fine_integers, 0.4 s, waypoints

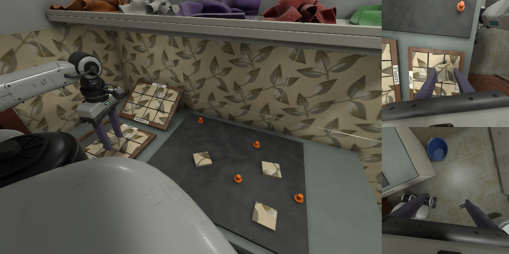R 419 -336 219, 0 0 -100, 0 -100 0, 128. L 142 589 72, 0 0 -100, -72 -70 0, 55. Base. Head 56 38. Camera 118 72 477, 44 65 -62, 83 -56 0
41938,-33605,21943,-31401,37,9,12800,14250,58874,7217,28934,-12228,11,5530,0,0,0,9781,6625

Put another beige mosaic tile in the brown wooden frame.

41935,-33598,21942,-31408,34,4,12800,6819,68236,6409,27694,-14868,-18,4739,-6,0,1,9778,6626
